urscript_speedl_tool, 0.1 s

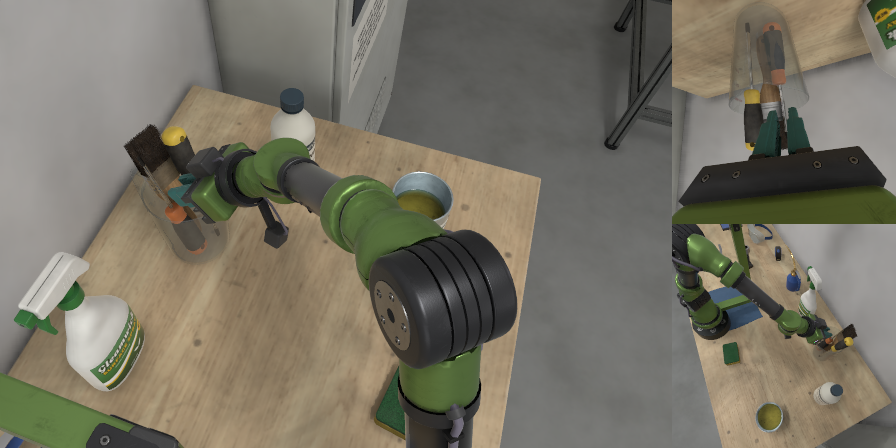R -180 653 460, -67 66 33, -45 0 -90, 15. Camera 1732, 4 85 53, 100 -4 0

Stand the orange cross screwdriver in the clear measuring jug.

speedl(in_tool([-0.063, 0.009, -0.218, -0.05, 0.38, 0.06]), a=5)
rq_move(106)
